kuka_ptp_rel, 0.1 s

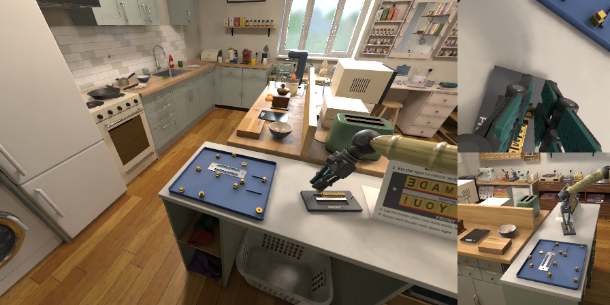R joints 127 71 44 110 -57 -63 -65, 653 -375 971, 1 46 -89, 100 -2 0, 13. Torso joints 642. Base. Camera 138 -2 1506, 81 0 -59, -1 -100 0

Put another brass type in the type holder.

PTP_REL {A1 -0.14, A2 0.09, A3 -0.15, A4 -0.03, A5 -0.11, A6 0.17, A7 -0.20}
GRIP(8.6)
